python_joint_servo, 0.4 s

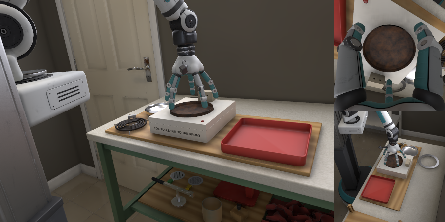R joints 38 30 113 0 37 -82, 444 -298 981, 0 0 -100, 72 70 0, 158, tips 0 -90 147, 86 -28 146, 53 73 146, -53 73 147, -86 -28 147. Torso joints 782. Base. Camera -339 -517 1211, 88 35 -31, 33 -94 -12
arm.servo_j([0.662, 0.528, 1.974, 0.004, 0.638, -1.439])
arm.gripper.move(0.158)
arm.move_thumb(0.000, -0.090, 0.147)
arm.move_index(0.086, -0.028, 0.146)
arm.move_middle(0.053, 0.073, 0.146)
arm.move_ring(-0.053, 0.073, 0.147)
arm.move_little(-0.086, -0.028, 0.147)
torso.move(0.782)
base.move(0.000, 0.000, 0.000)

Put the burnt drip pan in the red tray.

arm.servo_j([0.660, 0.531, 1.975, 0.002, 0.632, -1.435])
arm.move_middle(0.054, 0.074, 0.147)
arm.move_little(-0.086, -0.028, 0.146)
